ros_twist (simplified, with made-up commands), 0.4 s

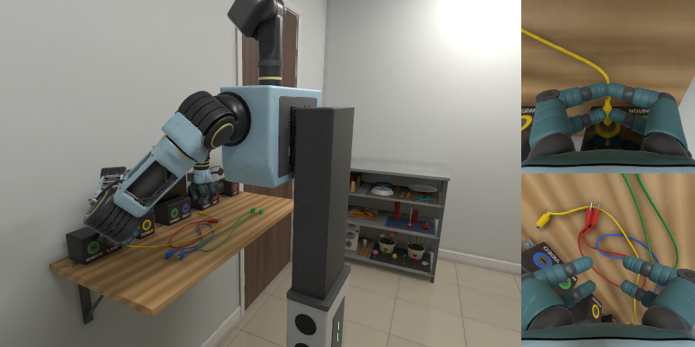R 400 -120 102, 0 0 -100, -89 45 0, 33, tips 19 -24 109, 19 24 109, -19 24 109, -19 -24 109. L 475 177 32, -1 0 -100, -2 100 0, 0, tips 19 4 109, 19 -6 109, -19 -9 107, -19 8 107. Base. Camera -341 734 472, 49 -85 -22, -87 -50 0

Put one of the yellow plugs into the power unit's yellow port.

right_twist: {linear: {x: -0.001, y: 0.000, z: 0.000}, angular: {x: 0.00, y: 0.00, z: 0.00}}
right_gripper: {position: 0.032}
right_thumb: {thumb_x: 0.000, thumb_y: 0.000, thumb_z: 0.000}
right_index: {index_x: 0.000, index_y: 0.000, index_z: 0.000}
right_middle: {middle_x: 0.000, middle_y: 0.000, middle_z: 0.000}
right_ring: {ring_x: 0.000, ring_y: 0.000, ring_z: 0.000}
left_twist: {linear: {x: 0.008, y: 0.002, z: 0.001}, angular: {x: 0.00, y: 0.00, z: 0.00}}
left_gripper: {position: 0.000}
left_thumb: {thumb_x: 0.000, thumb_y: 0.000, thumb_z: 0.000}
left_index: {index_x: 0.000, index_y: 0.000, index_z: 0.000}
left_middle: {middle_x: 0.000, middle_y: 0.000, middle_z: 0.000}
left_ring: {ring_x: 0.000, ring_y: 0.000, ring_z: 0.000}
cmd_vel: {linear: {x: 0.000, y: 0.000}, angular: {z: 0.000}}
